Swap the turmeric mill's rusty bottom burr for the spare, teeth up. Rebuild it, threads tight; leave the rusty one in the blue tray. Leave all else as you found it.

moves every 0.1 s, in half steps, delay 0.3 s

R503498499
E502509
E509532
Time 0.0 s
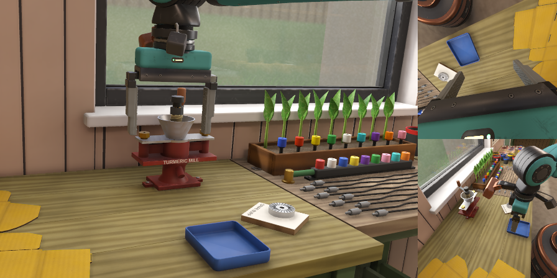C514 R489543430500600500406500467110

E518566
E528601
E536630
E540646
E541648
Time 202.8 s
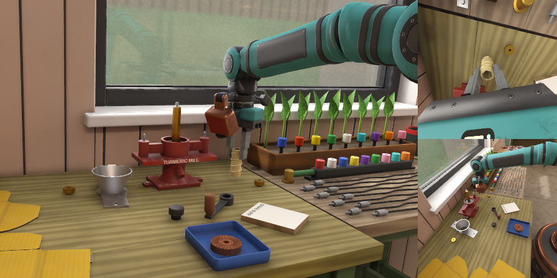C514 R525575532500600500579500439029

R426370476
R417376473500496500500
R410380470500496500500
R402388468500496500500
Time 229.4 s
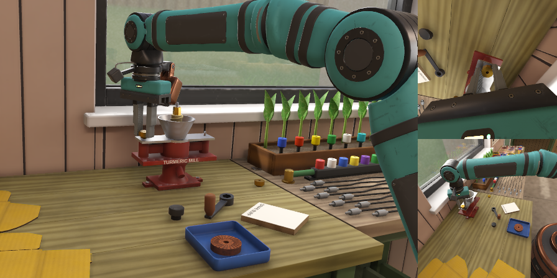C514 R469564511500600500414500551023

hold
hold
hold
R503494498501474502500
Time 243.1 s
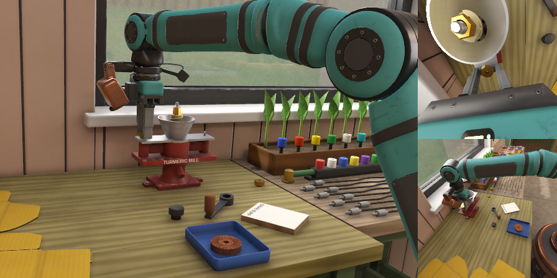C514 R469564511500600500560500420035

R502498499500368500500
R501496498500412500500
hold
hold
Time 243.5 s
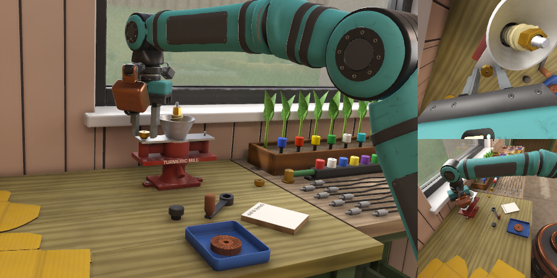C514 R469564511500600500600500490035

hold
hold
R502498500500500500465
hold
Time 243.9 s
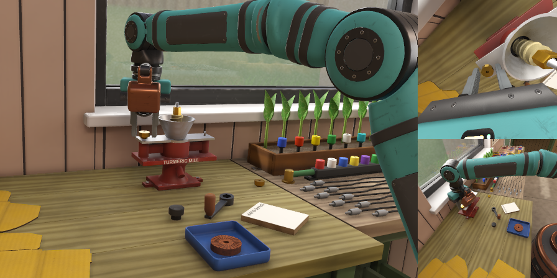C514 R469564511500600500600500509035

hold
hold
R502498498500508500500
R502498498500548500500
R502498498500594500500
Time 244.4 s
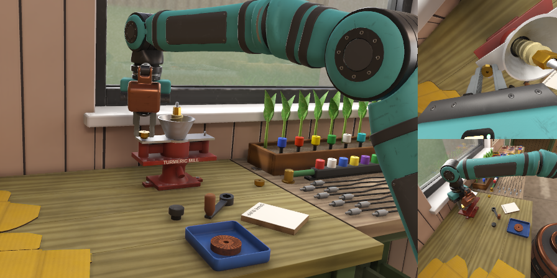C514 R469564511500600500600500509023

R502498498500630500500
R502498500500648500500
R504498499500654500500
R504498498500656500500
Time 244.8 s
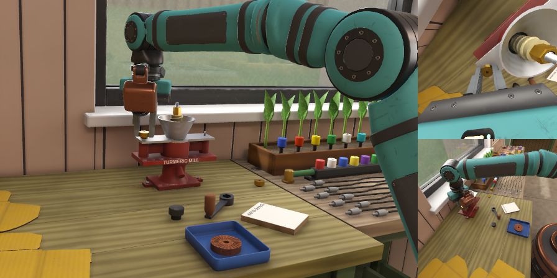C514 R469564511500600500598500482023

R504498499500656500500
R503498500500656500500
R503498499500656500500
R502498499500656500500
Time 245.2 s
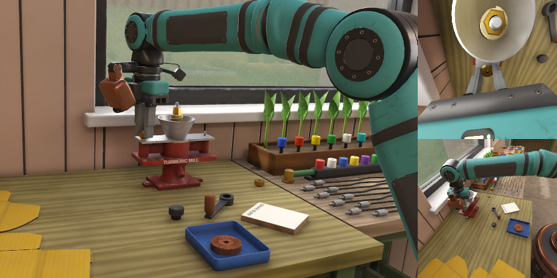C514 R469564511500600500554500416023

R502498498500656498500
R504498497500656498500
R504498499500656500500
R503498498500656500500
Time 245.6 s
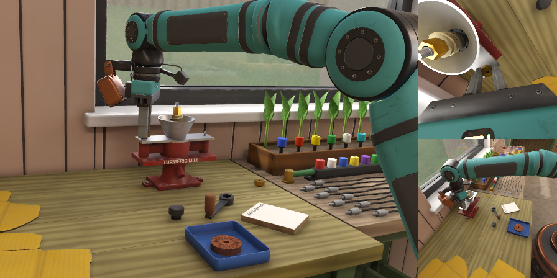C514 R469564511500600500474500403023

R503498497500656500500
R504498498500656500500
R503498499500656500500
R502498498500648500500
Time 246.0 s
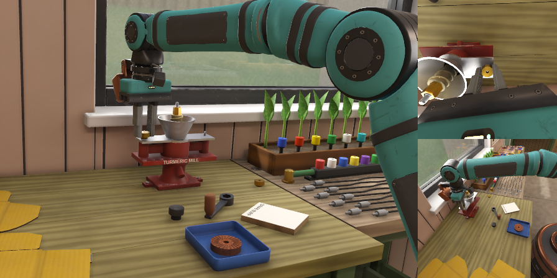C514 R469564511500600500411500455023

R502498498500610500500
R503498497500564500500
hold
hold
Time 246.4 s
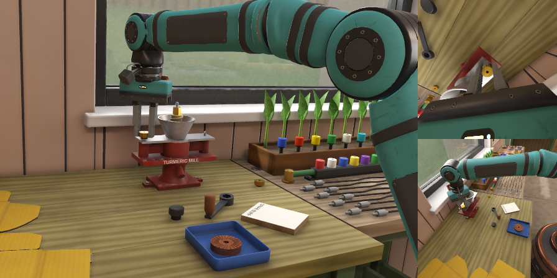C514 R469564511500600500406500534023

hold
hold
R503498498500500500512
hold
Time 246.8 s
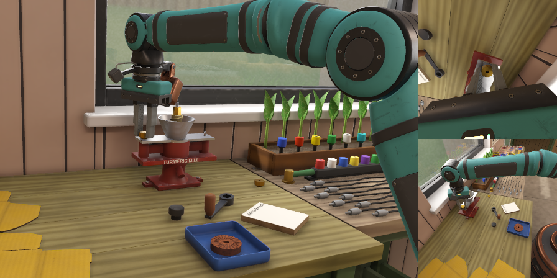C514 R469564511500600500414500552023

hold
R502496499
R502496499500474500500
R502496499500430500500
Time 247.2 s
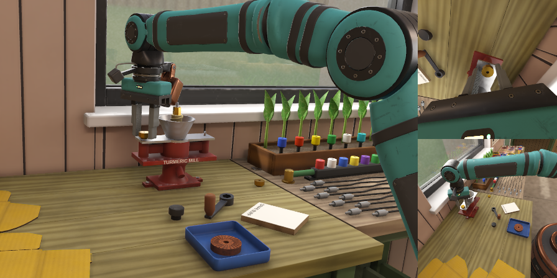C514 R469564511500600500414500552035

R502496499500386500500
R502496499500358500500
R502496499500348500500
R502496498500346500500
R502498498500344500500
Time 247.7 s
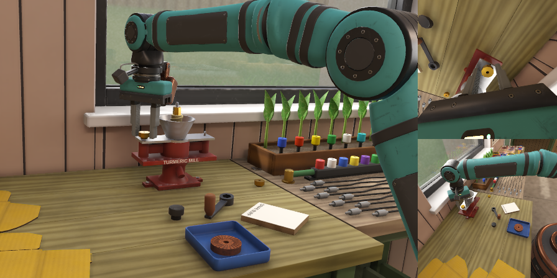C514 R469564511500600500402500518035

R503498499500344500500
R503498499500344500500
R503496500499344501500
R504496499498344501500
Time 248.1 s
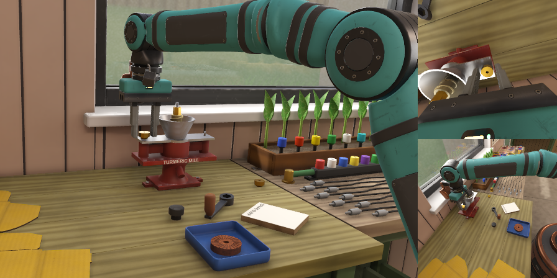C514 R469564511500600500420500440035

R504496498498344501500
R504496499500344500500
R502496498500344500500
R502496499500344500500
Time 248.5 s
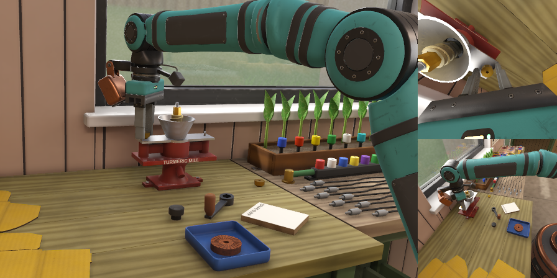C514 R469564511500600500492500400035

R501498498500344500500
R501498498500344500500
R502498499500344500500
R502496499500368500500
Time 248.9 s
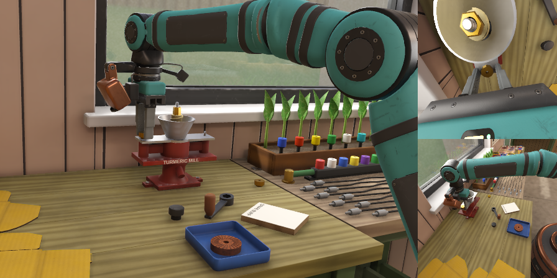C514 R469564511500600500568500427035

R502496499500412500500
hold
hold
hold
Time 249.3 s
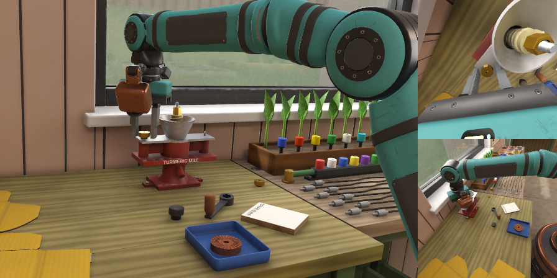C514 R469564511500600500600500497035

hold
R504496498500500500465
hold
hold
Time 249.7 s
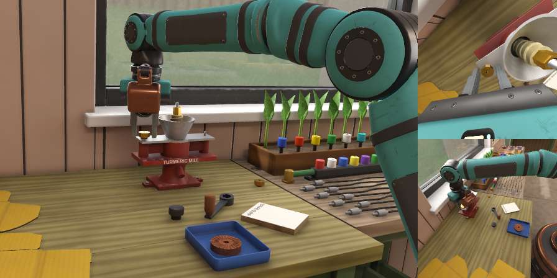C514 R469564511500600500600500509035

hold
R502496498500508500500
R502496498500548500500
R502498498500592500500
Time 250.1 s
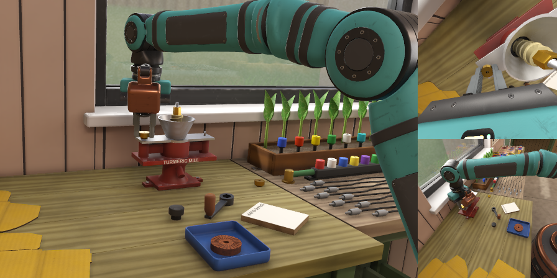C514 R469564511500600500600500509023

R502498498500630500500
R502498500500648500500
R504498499500654500500
R504498498500656500500
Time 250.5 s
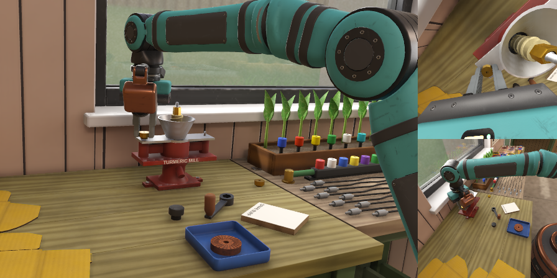C514 R469564511500600500598500482023

R504498499500656500500
R503498500500656500500
R503498499500656500500
R502498499500656500500
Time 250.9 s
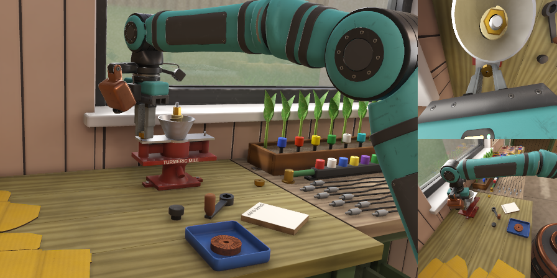C514 R469564511500600500554500416023

R504498498500656500500
R504498497500656500500
R504498499500656500500
R503498498500656500500
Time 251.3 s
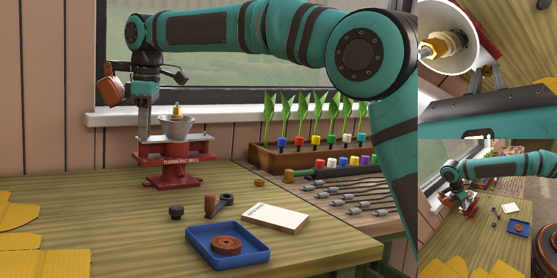C514 R469564511500600500474500403023

R504498499500656500500
R504498498500656500500
R503498499500656500500
R502498498500650500500
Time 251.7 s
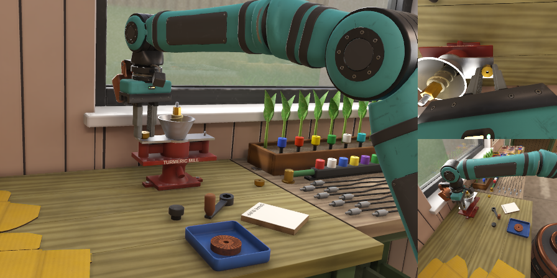C514 R469564511500600500411500455023

R502498498500610500500
R503498497500564500500
hold
R503496498
